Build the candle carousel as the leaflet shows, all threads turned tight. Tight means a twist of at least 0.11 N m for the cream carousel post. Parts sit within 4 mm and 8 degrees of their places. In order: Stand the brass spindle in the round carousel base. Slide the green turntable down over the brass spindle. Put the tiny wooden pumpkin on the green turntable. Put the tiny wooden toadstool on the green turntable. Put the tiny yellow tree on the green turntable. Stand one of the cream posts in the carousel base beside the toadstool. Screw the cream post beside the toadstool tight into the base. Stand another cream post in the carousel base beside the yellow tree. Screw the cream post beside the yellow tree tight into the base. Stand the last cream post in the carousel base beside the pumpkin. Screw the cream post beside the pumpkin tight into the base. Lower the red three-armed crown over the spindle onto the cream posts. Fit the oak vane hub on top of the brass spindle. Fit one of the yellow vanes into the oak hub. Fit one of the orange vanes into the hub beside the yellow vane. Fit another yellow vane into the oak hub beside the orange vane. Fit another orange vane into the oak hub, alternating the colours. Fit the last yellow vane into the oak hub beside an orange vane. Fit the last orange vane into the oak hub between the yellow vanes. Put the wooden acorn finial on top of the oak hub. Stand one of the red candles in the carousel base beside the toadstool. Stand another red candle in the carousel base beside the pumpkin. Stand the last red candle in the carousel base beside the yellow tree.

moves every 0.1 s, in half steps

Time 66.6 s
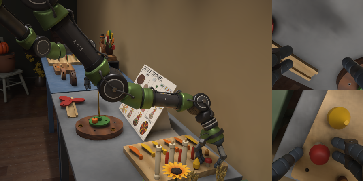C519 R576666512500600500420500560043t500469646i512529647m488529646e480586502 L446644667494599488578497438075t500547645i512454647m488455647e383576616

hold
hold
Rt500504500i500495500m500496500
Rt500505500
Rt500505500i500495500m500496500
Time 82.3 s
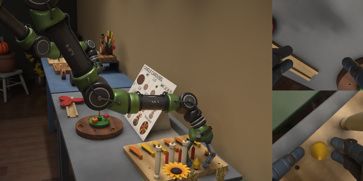C519 R563664507494597477403500525039t500471645i512528647m488528647e468593501 L446644667494599488578497438075t500547645i512454647m488455647e383576616

hold
Rt500504500i500496500m500496500
Rt500505500i500495500m500495500
Rm500495500
Rt500505500i500495500m500495500
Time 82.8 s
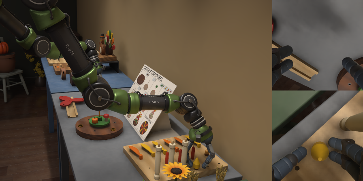C519 R563664507494597477403500525031t500475645i512524647m488524647e468593501 L446644667494599488578497438075t500547645i512454647m488455647e384576616

Rt500505500i500495500m500495500
Rt500505500i500495500m500495500
R497498500t500505500i500495500m500495500
Rt500505500i500495500m500495500
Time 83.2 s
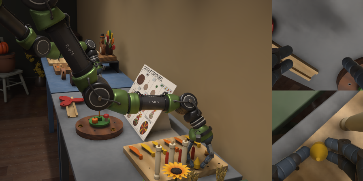C519 R563664507494597477403500525021t500481645i512519647m488519647e468593501 L446644667494599488578497438075t500547645i512454647m488455647e384576616

Rt500500501i500495500m500500499
Rt500502499i500498499m500498499
Rt500506497i500496498m500495498
Ri500497498
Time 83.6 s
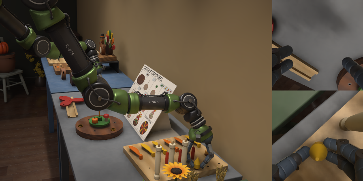C519 R563664507494597477403500525019t500482645i512517647m488518646e468593501 L446644667494599488578497438075t500547645i512454647m488455647e384576616

Rt500505498i500497499m500496499
Rt500504499
Ri500496499
hold
